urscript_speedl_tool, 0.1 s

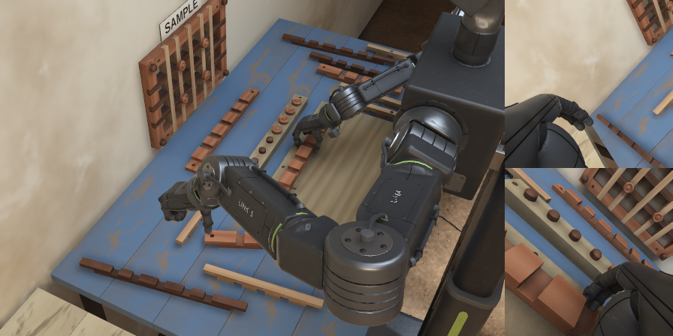R 165 1072 1161, 1 100 -2, -90 1 44, 32, tips 13 12 105, 20 57 106, 5 57 106, -9 36 47, -18 35 43. L -104 801 667, 0 100 0, 84 0 -54, 68, tips 13 2 104, 20 -77 106, 5 -81 105, -8 -34 56, -18 -33 50. Base. Camera 1102, 1 71 71, 100 -1 0

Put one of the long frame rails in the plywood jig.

speedl(in_tool([0.002, 0.000, -0.103, 0.00, 0.00, 0.00]), a=5) # right
rq_move(144) # right
set_thumb([0.000, -0.015, 0.001]) # right
set_index([0.001, 0.013, 0.001]) # right
set_middle([0.000, 0.013, 0.002]) # right
set_ring([0.000, 0.000, 0.000]) # right
set_little([0.000, 0.000, 0.000]) # right
speedl(in_tool([0.193, -0.005, 0.181, -0.01, -0.01, 0.88]), a=5) # left
rq_move(98) # left
set_thumb([0.000, 0.000, 0.000]) # left
set_index([0.000, 0.000, 0.000]) # left
set_middle([0.000, 0.017, 0.000]) # left
set_ring([0.000, 0.000, 0.000]) # left
set_little([0.000, 0.000, 0.000]) # left
set_base([0.000, 0.000, 0.00])
